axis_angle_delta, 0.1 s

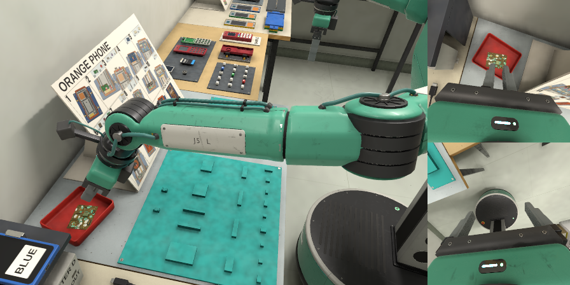R 440 -104 958, 0 0 -100, 0 -100 0, 110. L 783 633 890, 49 14 -86, 28 -96 0, 17. Base. Camera 423 982 1406, 23 -73 -64, -94 -34 6

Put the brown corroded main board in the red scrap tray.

right position: 0.0 0.0 0.1; rotation: 0.42 -0.91 0.02 0.1
left position: -2.0 -0.5 3.7; rotation: -0.28 0.12 -0.95 0.5; gripper: 5.0
base: 0.0 0.0 0.0
